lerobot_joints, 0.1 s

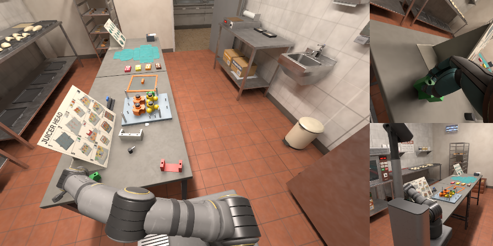R joints -83 62 -31 64 4 30 43, 364 538 50, 0 0 -100, 88 47 0, 13, tips 13 27 104, 18 52 105, 3 52 105. Torso joints 591. Base. Head -12 47. Camera 17 145 713, 67 -14 -73, -20 -98 0
{"j1.pos": -82.7, "j2.pos": 62.3, "j3.pos": -31.4, "j4.pos": 63.5, "j5.pos": 3.9, "j6.pos": 30.0, "j7.pos": 42.8, "grip.pos": 16, "thumb_x.pos": 13.2, "thumb_y.pos": 26.7, "thumb_z.pos": 104.2, "index_x.pos": 17.9, "index_y.pos": 52.2, "index_z.pos": 104.8, "middle_x.pos": 3.5, "middle_y.pos": 51.9, "middle_z.pos": 105.3, "t1.pos": 591.1, "forward.pos": 0.0, "left.pos": 0.0, "turn_left.pos": 0.0, "pan.pos": -11.5, "tilt.pos": 46.9}

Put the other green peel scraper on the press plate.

{"j1.pos": -82.8, "j2.pos": 55.2, "j3.pos": -31.7, "j4.pos": 63.6, "j5.pos": 3.0, "j6.pos": 35.9, "j7.pos": 40.2, "grip.pos": 0, "thumb_x.pos": 14.1, "thumb_y.pos": 44.8, "thumb_z.pos": 97.6, "index_x.pos": 17.4, "index_y.pos": 42.6, "index_z.pos": 101.4, "middle_x.pos": 3.7, "middle_y.pos": 45.2, "middle_z.pos": 102.3, "t1.pos": 591.2, "forward.pos": 0.0, "left.pos": 0.1, "turn_left.pos": 0.0, "pan.pos": -11.6, "tilt.pos": 46.9}
